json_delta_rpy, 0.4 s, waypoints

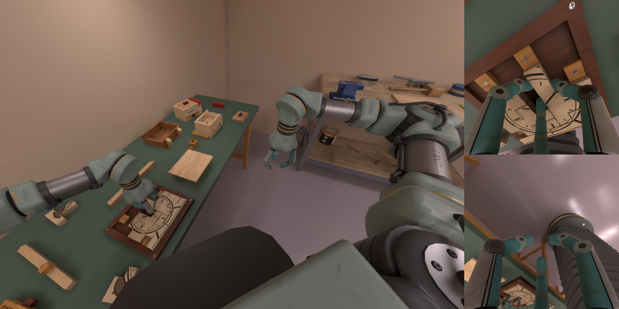R 405 -347 170, 0 0 -100, -93 37 0, 39, tips 0 -25 146, 20 11 147, -30 17 147. L 506 152 30, 0 0 -100, 71 -70 0, 32, tips 0 26 147, 20 -12 147, -20 -13 147. Base. Camera 102 -33 606, 66 -28 -70, -39 -92 0

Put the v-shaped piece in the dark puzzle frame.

{"right": {"position": {"x": 0.0, "y": -0.1, "z": 0.0}, "rotation": {"roll": -0.1, "pitch": 0.0, "yaw": 0.0}, "index": {"index_x": -0.6, "index_y": 0.8, "index_z": 0.5}, "middle": {"middle_x": -0.1, "middle_y": 0.4, "middle_z": -0.1}}, "left": {"position": {"x": 0.2, "y": -0.1, "z": -0.3}, "grip": 0.32, "thumb": {"thumb_x": 0.0, "thumb_y": 8.5, "thumb_z": -0.5}, "index": {"index_x": 5.5, "index_y": -3.0, "index_z": -0.5}, "middle": {"middle_x": -5.5, "middle_y": -3.0, "middle_z": -0.5}}, "base": {"forward": 0.0, "left": -0.1, "turn_left": 0.0}}
